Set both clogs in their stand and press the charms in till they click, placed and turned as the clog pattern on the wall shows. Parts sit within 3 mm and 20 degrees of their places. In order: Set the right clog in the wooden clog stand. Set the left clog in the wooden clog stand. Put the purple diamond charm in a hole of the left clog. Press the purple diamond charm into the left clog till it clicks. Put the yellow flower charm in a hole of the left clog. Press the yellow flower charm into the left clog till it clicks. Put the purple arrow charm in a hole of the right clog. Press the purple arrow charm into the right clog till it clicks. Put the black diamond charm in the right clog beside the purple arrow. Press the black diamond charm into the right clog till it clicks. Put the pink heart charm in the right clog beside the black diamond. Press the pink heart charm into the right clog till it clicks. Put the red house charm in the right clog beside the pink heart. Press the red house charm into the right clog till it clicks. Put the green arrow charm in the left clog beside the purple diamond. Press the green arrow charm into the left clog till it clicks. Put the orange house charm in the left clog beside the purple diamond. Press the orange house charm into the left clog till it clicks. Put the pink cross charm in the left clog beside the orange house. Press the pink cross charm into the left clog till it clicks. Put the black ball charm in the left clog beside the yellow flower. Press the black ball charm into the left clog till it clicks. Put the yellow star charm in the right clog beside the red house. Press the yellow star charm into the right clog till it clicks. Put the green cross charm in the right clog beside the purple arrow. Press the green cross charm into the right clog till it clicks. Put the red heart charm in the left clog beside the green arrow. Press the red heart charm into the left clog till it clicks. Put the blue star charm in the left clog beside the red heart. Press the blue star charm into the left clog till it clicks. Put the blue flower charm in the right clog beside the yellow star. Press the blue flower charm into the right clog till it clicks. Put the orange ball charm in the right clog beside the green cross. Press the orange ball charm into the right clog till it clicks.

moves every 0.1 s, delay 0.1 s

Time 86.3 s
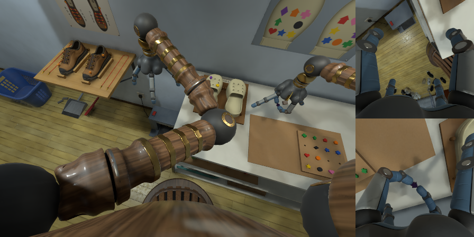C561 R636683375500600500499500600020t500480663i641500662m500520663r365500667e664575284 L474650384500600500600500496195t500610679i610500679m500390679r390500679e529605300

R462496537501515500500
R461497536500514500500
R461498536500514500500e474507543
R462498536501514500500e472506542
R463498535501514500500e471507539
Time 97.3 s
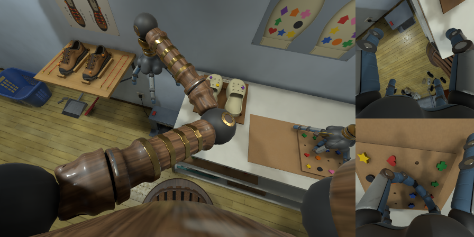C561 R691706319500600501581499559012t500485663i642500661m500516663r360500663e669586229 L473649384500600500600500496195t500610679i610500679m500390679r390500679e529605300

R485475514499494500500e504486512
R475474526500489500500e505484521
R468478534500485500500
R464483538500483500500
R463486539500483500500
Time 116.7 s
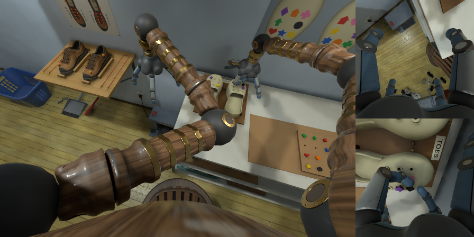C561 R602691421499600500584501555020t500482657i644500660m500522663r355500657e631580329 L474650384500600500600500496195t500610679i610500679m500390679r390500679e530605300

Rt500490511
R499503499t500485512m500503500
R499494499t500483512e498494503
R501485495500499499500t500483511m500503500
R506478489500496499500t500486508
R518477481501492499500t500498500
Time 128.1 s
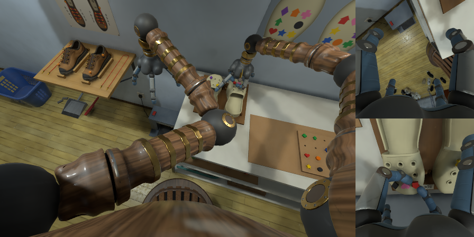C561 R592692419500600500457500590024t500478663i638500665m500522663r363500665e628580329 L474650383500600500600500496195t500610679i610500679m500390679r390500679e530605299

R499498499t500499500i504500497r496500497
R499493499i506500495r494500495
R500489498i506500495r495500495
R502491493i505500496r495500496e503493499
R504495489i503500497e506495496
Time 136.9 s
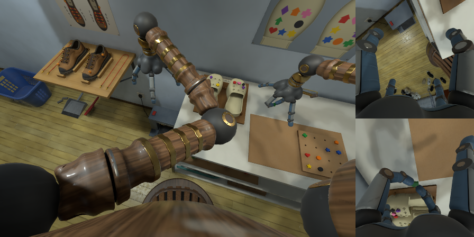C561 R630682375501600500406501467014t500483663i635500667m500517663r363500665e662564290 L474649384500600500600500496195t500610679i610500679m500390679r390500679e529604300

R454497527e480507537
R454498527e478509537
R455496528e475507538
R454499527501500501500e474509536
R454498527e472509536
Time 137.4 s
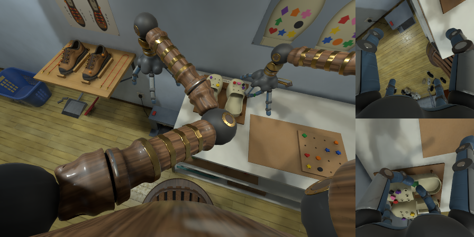C561 R608682389501600499406500467014t500483663i635500667m500517663r363500665e653566306 L474649384500600500600500496195t500610679i610500679m500390679r390500679e529605299

R454498527e470510535
R454498527e468510534
R454498527e465509534
R454499527e463510533
R454498528501501500500e461510531
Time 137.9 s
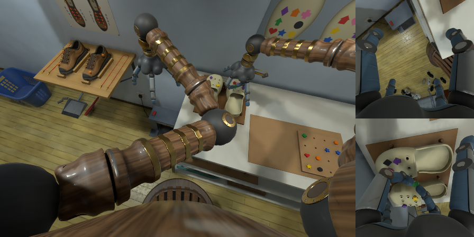C561 R584682405500600500406500467014t500483663i635500667m500517663r363500665e636570324 L474650383500600500600500496195t500610679i610500679m500390679r390500679e530605299

R454498527e458510531
R455498527e458509527
R457500525e457511526
R465502521
R476505513
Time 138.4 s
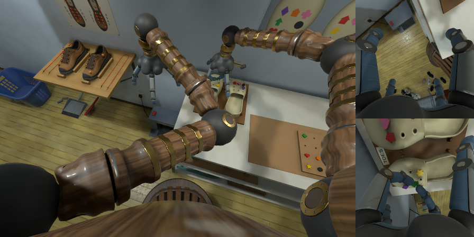C561 R560681420500600500405500468014t500483663i635500667m500517663r363500665e615574339 L474649383500600500600500496195t500610679i610500679m500390679r390500679e530605299

R487504507
hold
hold
hold
hold
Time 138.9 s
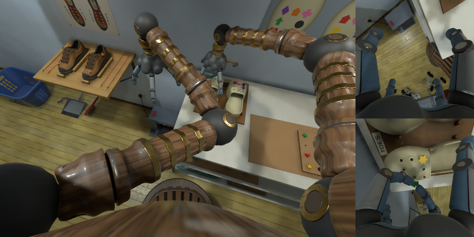C561 R553683424500600500405500468014t500483663i635500667m500517663r363500665e608576342 L474649383500600500600500496195t500610679i610500679m500390679r390500679e530604299

R499504499
R499509499
R499511499
R500509499
R500506499
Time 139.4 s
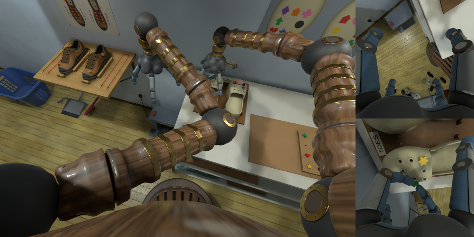C561 R553686424500600500405500468014t500483663i635500667m500517663r363500665e608578342 L474649383500600500600500496195t500610679i610500679m500390679r390500679e530604299

R499504499
R498503499
R498503498
hold
R499500499
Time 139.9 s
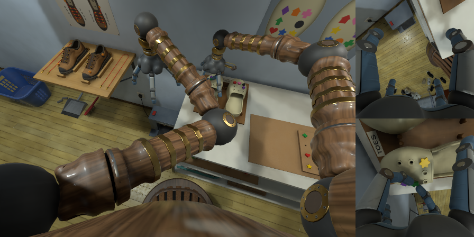C561 R553689424500600500405500468014t500483663i635500667m500517663r363500665e607580342 L474649383500600500600500496195t500610679i610500679m500390679r390500679e530604299

hold
hold
Ri505500496m500499499
Rt500501500i502500499m500499500
Rt500499500i501500500m500501500
Rt500498500m500501500
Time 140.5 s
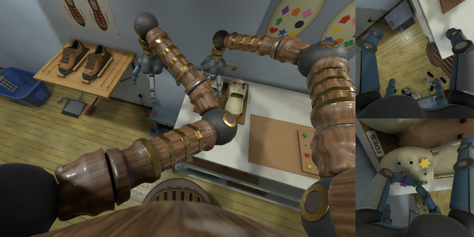C561 R553690424500600500405500468015t500483663i636500666m500517663r363500665e607581342 L474649383500600500600500496195t500610679i610500679m500390679r390500679e530604299

Rt500497500i499500501m500502500
Rt500497500m500503500
Ri501500499r499500500
Ri506500495r495500497
R499498499i508500493r494500495e493499504
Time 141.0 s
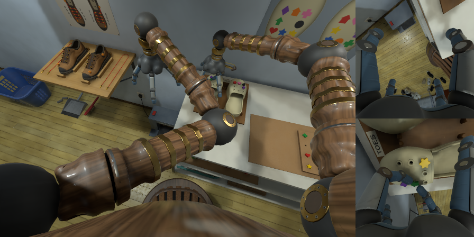C561 R553690424500600500405500468022t500479663i635500667m500521663r362500664e607581342 L474649383500600500600500496195t500610679i610500679m500390679r390500679e530604299

R499494499i509500493r494500495
R500490499i506500495r496500496
R505492500i504500497
R510495502r496500496
R511498502i501500499r497500497
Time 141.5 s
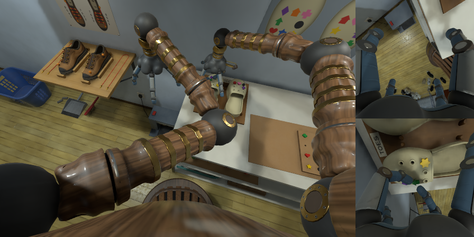C561 R555687425500600501405500468022t500479663i646500658m500521663r358500661e608579342 L474649383500600500600500496195t500610679i610500679m500390679r390500679e530605299

R508501501r497500497
R503504500
R499507499i502500498r497500497
R497508498500500499500r497500497
R497510498r497500497
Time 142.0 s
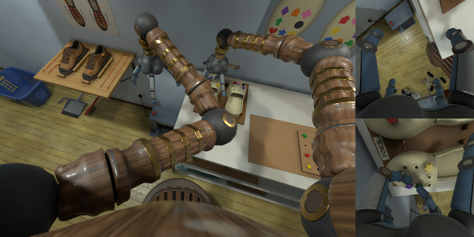C561 R557689426499600500405500468020t500479663i644500659m501519661r360500663e608580342 L474649383500600500600500496195t500610679i610500679m500390679r390500679e530605299

R498510498m499503503r494500495
R499509499m499505506
R500508499m499507508
R501507499m498509510
Rm498510511
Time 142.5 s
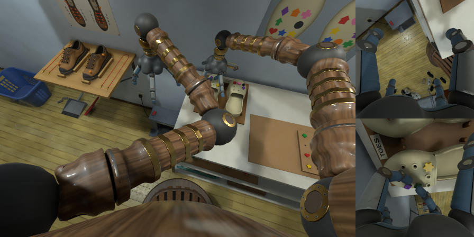C561 R557690426499600500405500467017t500479663i644500659m501516657r355500658e607582343 L474649384500600500600500496195t500610679i610500679m500390679r390500679e530605300

Rm498512512
R501505499t500496500m497517513
R501497499m497519513
R501488498500501499500t500496500m497521513e500491501
R505480493500503499500m498519511e508485498
R514476487500505499500m499513505e519484492
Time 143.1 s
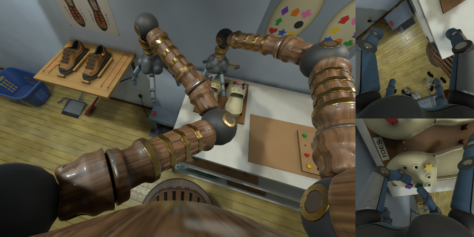C561 R557688426500600500405500468032t500475663i644500659m499527666r354500658e608580342 L474650384500600500600500496195t500610679i610500679m500390679r390500679e530605299

R529480480500508500500m501495496e531487485
R540488474500511500500m502489493e536491481
R546496472499511500500m502488493e538495475
R546499472499511500500e535497475
R545500472499512500500e533497474
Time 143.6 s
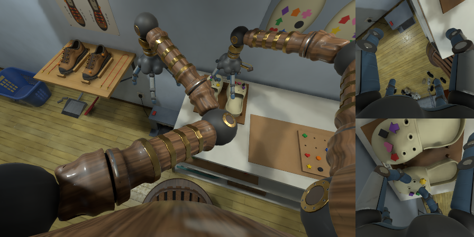C561 R574680415500600501401501483034t500475663i644500659m500528665r354500658e626572332 L474649383500600500600500496195t500610679i610500679m500390679r390500679e530604299

R545501471499511500500e532498472
R546500471499511500500e531498470
R545500471500511500500e529497470
R545501471500511500500e527498469
R545501471499511500500e524499470
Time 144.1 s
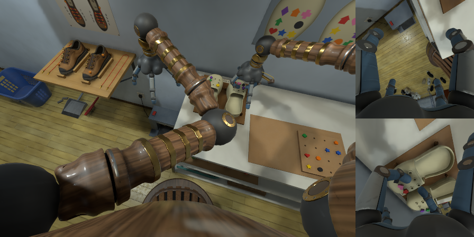C561 R599681400500600501400500505031t500474663i644500659m500525663r354500658e645568315 L474649383500600500600500496195t500610679i610500679m500390679r390500679e530605299

R545501471499511500500e522499470
R545501472499511500500e521500468
R545500472500511500500e520500467
R545502471500512500500e518500468
R545503471499511500500e516501468
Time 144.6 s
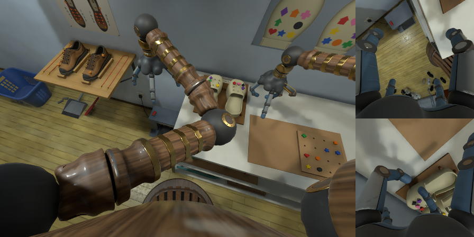C561 R624683385500600501403500526031t500474663i644500659m500525663r354500658e659567296 L474650384500600500600500496195t500610679i610500679m500390679r390500679e529605299

R545504472499511500500e514503469
R545505472500511499500e512503471
R544506472500511499500e511504470
R544505472500511500500e509503473
R545507471500512500500e508507473
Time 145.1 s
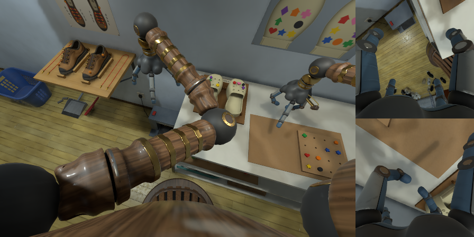C561 R652685368500600500412500548031t500474663i644500659m500525663r354500658e668566275 L474649384500600500600500496195t500610679i610500679m500390679r390500679e529604300

R545508472500512500500e506507476
R544509471500511500500
R545508472500511499500
R544509472500511499500e504510480
R544508473500511499500e502508482
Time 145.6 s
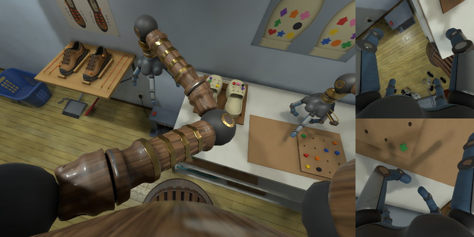C561 R674692355500600500423500564031t500474663i644500659m500525663r354500658e670571262 L474651384500600500600500496195t500610679i610500679m500390679r390500679e529605300

R544507472500511499500e502510485
R545507471500511499500e501510486
R544510471500511500500e500514488
R545507472500512500500e499512490
R544508472500511499500e499515493
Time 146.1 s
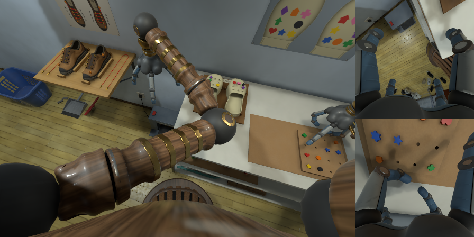C561 R699696340500600500438500579031t500474663i644500659m500525663r354500658e671574252 L473649384500600500600500496195t500610679i610500679m500390679r390500679e529605300

R542510473500511499500e498516496
R538510476500511499500e497515500
R527511482500509499500
R516510489500507499500
R506505495500504499500
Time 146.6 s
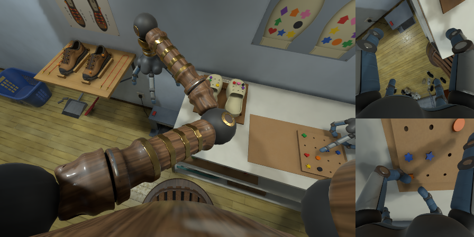C561 R720702327499600500455499590031t500474663i644500659m500525663r354500658e670581249 L473650384500600500600500496195t500610679i610500679m500390679r390500679e529605300

hold
hold
hold
R499499499
R499502499
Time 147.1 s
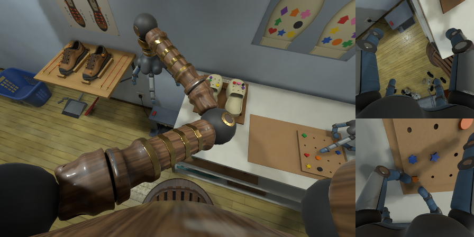C561 R722703326500600500459500591031t500474663i644500659m500525663r354500658e670582249 L473650384500600500600500496195t500610679i610500679m500390679r390500679e529605300

R499507499500499500500
R499510499
R499510499500499499500
R498509499
R499506499
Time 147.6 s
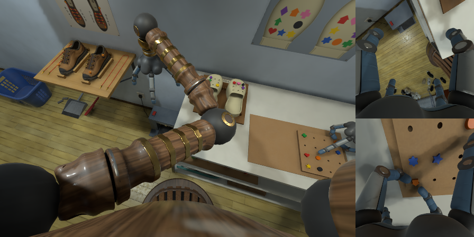C561 R722708326500600500457500590031t500474663i644500659m500525663r354500658e669586251 L473650384500600500600500496195t500610679i610500679m500390679r390500679e529605300

R499502499
R499500499
hold
hold
Rt500503500i502500498m500497500
Rt500505500m500495500
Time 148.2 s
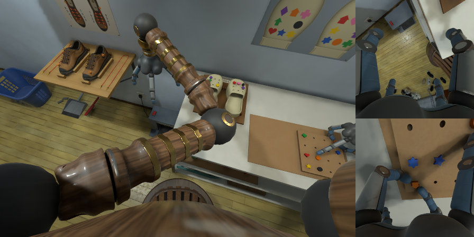C561 R722710326500600500457500590031t500475663i644500659m500525663r354500658e669587251 L473650384500600500600500496195t500610679i610500679m500390679r390500679e529605300

Rt500505500m500495500
Rt500505500m500495500
Rt500505500m500495500
Rt500505500m500495500
Rt500501499i502500498m500498498
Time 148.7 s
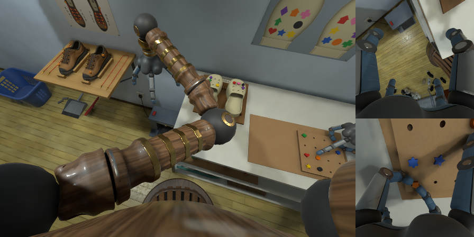C561 R722710326500600500457500590018t500482663i643500660m500519663r354500658e669587251 L473650384500600500600500496195t500610679i610500679m500390679r390500679e529605300

Ri500500499r502500502
R499499499i499500501r503500503
R499494499r504500503
R499490499
R499486499i500500499r502500502
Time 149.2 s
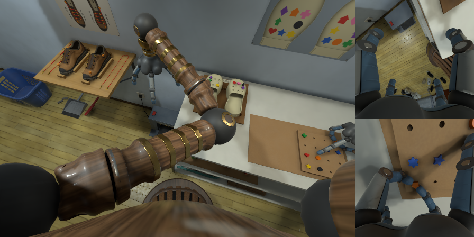C561 R722708326501600500457500590018t500481663i641500662m500519662r359500661e669586250 L473650384500600500600500496195t500610679i610500679m500390679r390500679e529605300

R496483501i499500500r504500503e502490502
R486478507e503484502
R475474515i497500503r502500502e503482503
R464476522m500499500r502500501e502484506
R457482526500500501500e501488512
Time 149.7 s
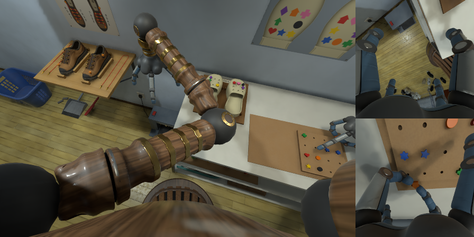C561 R715698331501600500457500590018t500481663i640500663m500519662r361500664e671578249 L473649384500600500600500496195t500610679i610500679m500390679r390500679e529605300

R453487528i501500499r499500499e500491517
R453489528e499493519
R453490528e498493520
R453490528e498496524
R452490529e497497525
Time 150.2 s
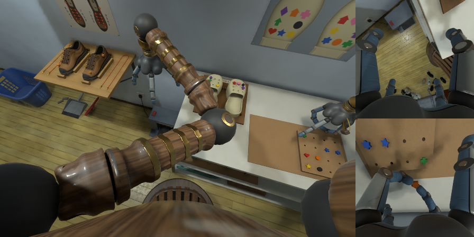C561 R690692346501600500457500590019t500481663i637500665m500520663r363500665e671571255 L473650384500600500600500496195t500610679i610500679m500390679r390500679e529605300

R453489529e495497526
R454488528e495496528
R453490528e493498530
R452491528e493501530
R453488529e491498532
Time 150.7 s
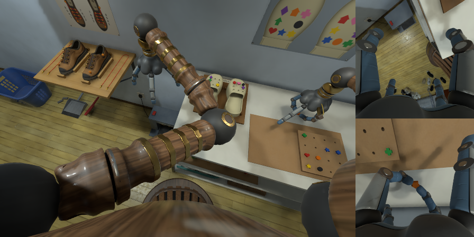C561 R665688362500600500457500591019t500481663i637500665m500520663r363500665e669568268 L473650384500600500600500496195t500610679i610500679m500390679r390500679e529606300

R452492528e489502534
R454490530e488501535
R452494528m500497498e486506535
R452494528e484506537
R453493529e482501537
